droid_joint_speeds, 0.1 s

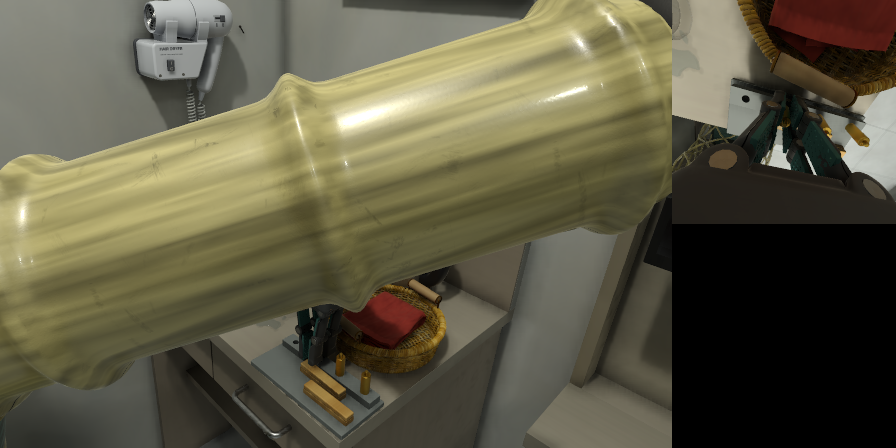R joints 117 36 51 125 97 60 -106, 580 -98 44, 0 0 -100, 11 -99 0, 9. Torso joints 547. Base. Camera 203 -564 528, 59 69 -42, 77 -63 5

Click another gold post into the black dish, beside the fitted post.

[0.00, 0.00, 0.00, 0.00, 0.00, 0.00, 0.00, 1.00, 0.000, 0.000, 0.000, 0.00]
